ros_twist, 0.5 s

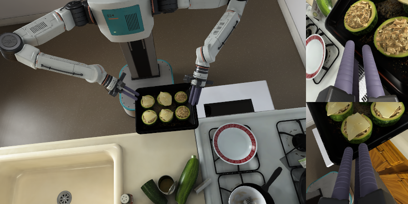R 505 17 1014, 35 74 -58, 85 0 52, 16. L 574 310 1014, 72 -33 -62, -60 -74 -30, 20. Camera 1073 192 2134, -42 -7 -90, 8 99 -11

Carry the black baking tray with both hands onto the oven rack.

right_twist: {linear: {x: -0.084, y: 0.186, z: 0.011}, angular: {x: 0.00, y: -0.01, z: -0.02}}
right_gripper: {position: 0.000}
left_twist: {linear: {x: -0.082, y: 0.187, z: 0.010}, angular: {x: 0.00, y: 0.00, z: 0.00}}
left_gripper: {position: 0.012}
